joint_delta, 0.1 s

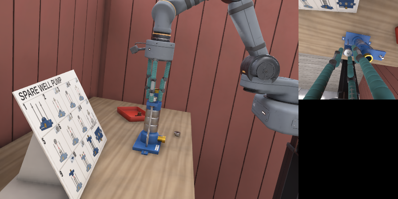R joints -28 21 23 102 -18 65 117, 551 118 211, 0 -1 -100, 80 -60 0, 36. Torso joints 801. Base. Camera 461 1018 410, 11 -97 -23, -98 -14 13

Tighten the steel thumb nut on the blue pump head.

R535450494511501493268500
